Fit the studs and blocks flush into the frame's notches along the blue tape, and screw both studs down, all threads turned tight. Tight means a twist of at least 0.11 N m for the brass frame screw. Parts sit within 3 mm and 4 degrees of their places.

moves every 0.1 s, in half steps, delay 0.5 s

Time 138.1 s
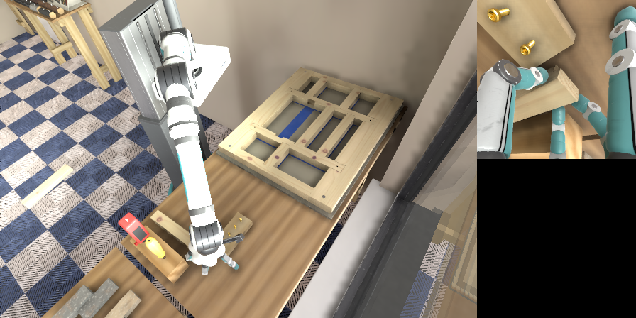C551 R450716332480597516438500422039t500470646i594470644m515522646r486523646l403469642e445606410

Rt500500501l492497493
Ri505498496m501500500r499500500l495498496
Ri506498494l496499496
R499496502i506498495
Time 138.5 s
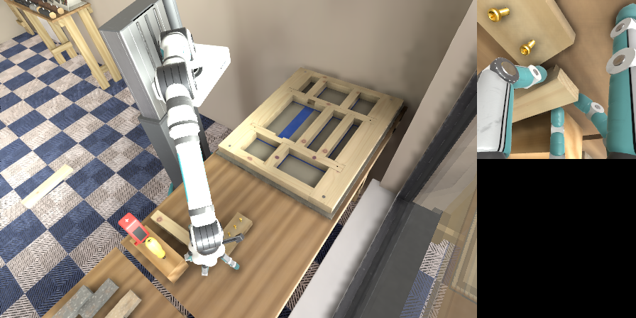C551 R450716332480597516438500422046t500468646i598468641m517525646r483526646l399467639e445606410

R499486502t500500499
R500472504t500499499i503499497m501501500r499501500
R500452517t500497499i504499496m502503500r498503500
R499440532496498499500t500497500
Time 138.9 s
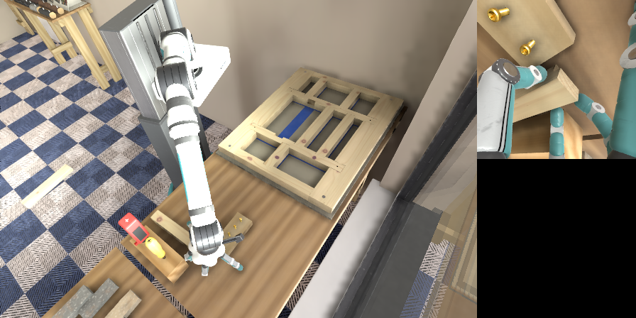C551 R450716332480597516438500422047t500468647i608465633m518526646r482526646l390464632e445606410

R497450548491498497500
R491470563487498495500
R487484570487498495500
R462486567481496493500
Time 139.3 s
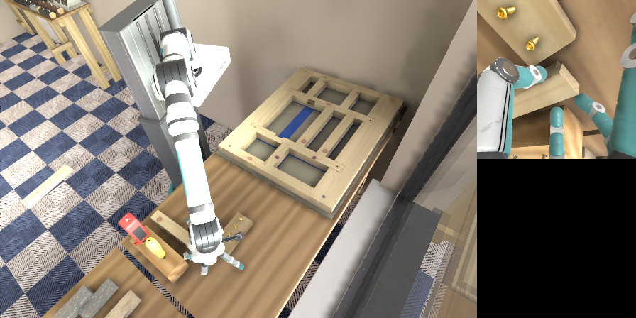C551 R450712332480597516438500422048t500467646i610464632m519526646r481526646l387464629e445604410

R430490561474494490500
R411494539474496490500
R410498511479498492500
R430504493487498495500
